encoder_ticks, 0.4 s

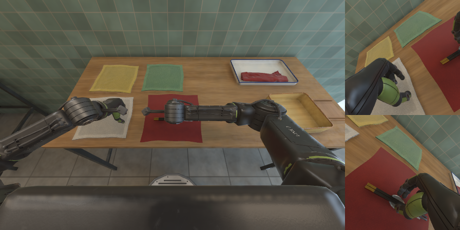R joints 61 18 -88 110 23 -94 91, 431 5 47, 2 0 -100, 100 -3 2, 20, tips 15 29 125, 24 64 125, 6 64 125, -10 41 66, -22 39 59. L joints 28 62 -42 135 35 -77 61, 397 223 100, 0 -7 -100, -100 2 0, 18, tips 15 -24 125, 15 -70 126, 7 -44 74, -10 -41 66, -22 -39 60. Torso joints 450. Base. Head 0 57. Camera 92 2 586, 54 0 -84, 0 -100 0
2739,2257,1043,3302,2313,983,3081,20,15,29,125,24,64,125,6,64,125,-10,41,66,-22,39,59,2363,2756,1567,3589,2442,1175,2742,18,15,-24,125,15,-70,126,7,-44,74,-10,-41,66,-22,-39,60,450,0,0,2048,2047,2699

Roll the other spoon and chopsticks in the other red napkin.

2748,2257,1054,3313,2326,967,3075,21,15,29,125,24,64,125,7,64,125,-10,40,65,-21,39,60,2363,2756,1567,3589,2442,1175,2742,18,15,-24,125,15,-70,126,7,-44,74,-10,-40,65,-21,-39,59,450,0,0,2048,2047,2699
